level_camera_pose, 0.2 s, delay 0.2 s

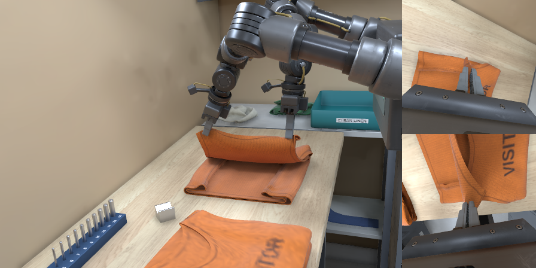R 232 415 1168, -11 99 -9, 34 12 93, 3. L -14 412 1254, -33 88 33, 34 -21 92, 7. Base. Camera 1470, -3 32 95, 100 8 0
R558604542489599491534512593003 L497603563467588533534479592007 B500500500

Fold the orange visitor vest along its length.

R560604546489599491539513591001 L500603571469589534538479590007 B500500520
